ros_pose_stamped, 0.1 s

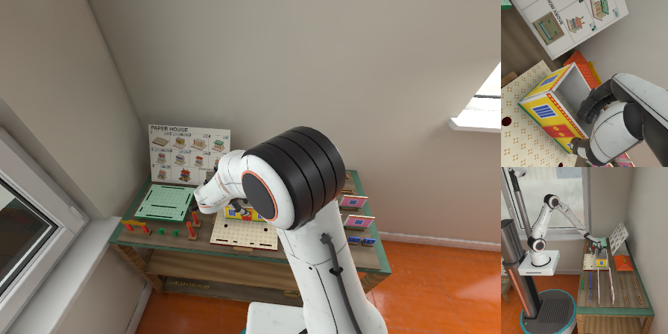R 543 238 876, 5 -43 -90, 100 4 4, 38, tips 21 37 177, 33 97 178, 9 97 178, -14 57 94, -30 55 85. Base. Camera 23 167 1615, 71 8 -70, 11 -99 0
pose: {position: {x: 0.5434, y: 0.2383, z: 0.8764}, orientation: {x: 0.681, y: 0.699, z: -0.139, w: 0.170}}
gripper: {position: 0.0385}
thumb: {thumb_x: 0.0213, thumb_y: 0.0369, thumb_z: 0.1766}
index: {index_x: 0.0332, index_y: 0.0965, index_z: 0.1782}
middle: {middle_x: 0.0092, middle_y: 0.0968, middle_z: 0.1776}
ring: {ring_x: -0.0138, ring_y: 0.0573, ring_z: 0.0936}
little: {little_x: -0.0301, little_y: 0.0552, little_z: 0.0849}
base: {forward: 0.0000, left: 0.0000, turn_left: 0.000}

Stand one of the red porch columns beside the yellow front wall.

pose: {position: {x: 0.5459, y: 0.2446, z: 0.9082}, orientation: {x: 0.659, y: 0.723, z: -0.135, w: 0.158}}
gripper: {position: 0.0430}
thumb: {thumb_x: 0.0214, thumb_y: 0.0344, thumb_z: 0.1766}
index: {index_x: 0.0332, index_y: 0.0984, index_z: 0.1781}
middle: {middle_x: 0.0092, middle_y: 0.0989, middle_z: 0.1776}
ring: {ring_x: -0.0139, ring_y: 0.0575, ring_z: 0.0937}
little: {little_x: -0.0300, little_y: 0.0556, little_z: 0.0845}
